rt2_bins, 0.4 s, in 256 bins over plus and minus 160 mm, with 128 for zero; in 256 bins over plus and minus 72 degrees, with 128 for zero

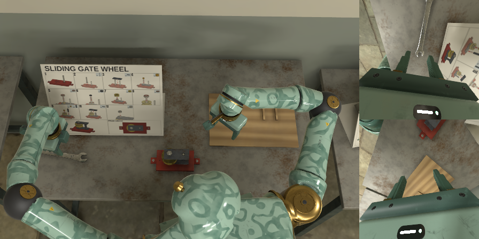R 412 -170 1035, 0 1 -100, 86 51 1, 70. L 565 372 965, -1 0 -100, 85 -53 -1, 44. Base. Camera -62 150 2222, 42 -14 -90, -33 -95 0

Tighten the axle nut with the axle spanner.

0 119 57 140 128 128 128 92 133 125 73 128 128 132 153 128 128 128
